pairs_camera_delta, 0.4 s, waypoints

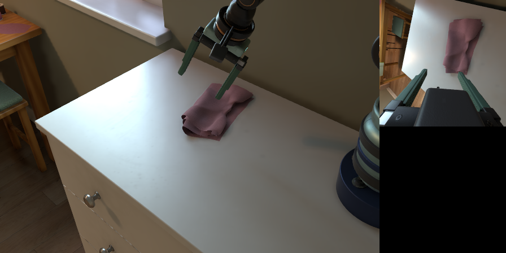R 25 -93 905, -34 55 76, 83 55 -2, 80. Camera 1573, -5 -78 -63

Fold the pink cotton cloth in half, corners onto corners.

position x=-11 y=-33 z=-2 rotation rx=+3.4 ry=-3.4 rz=-4.0 grip=+1
